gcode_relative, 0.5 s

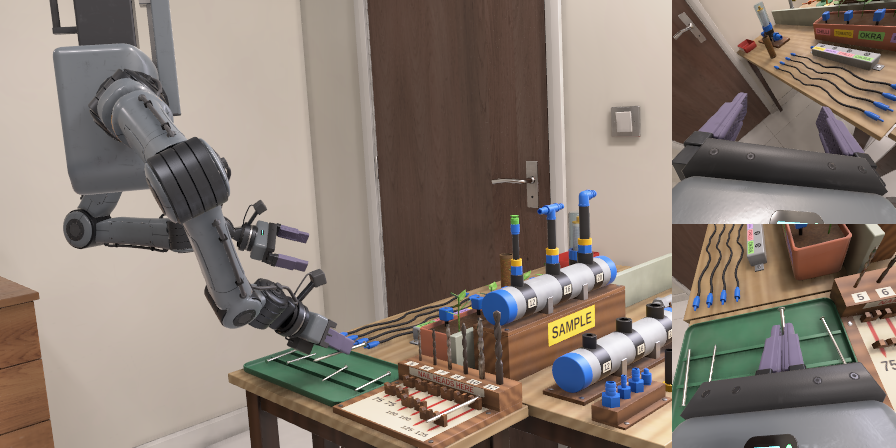R 383 -244 850, 73 38 -57, 46 -89 0, 4. L 375 181 957, 94 -1 -35, -19 -85 -49, 94. Base. Camera 143 -1583 1294, 18 97 -15, 98 -19 -7

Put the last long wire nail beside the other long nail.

T1 G91 G1 X59.3 Y-127.7 Z6.0 A0.0 B-0.1 C0.5 S0.1
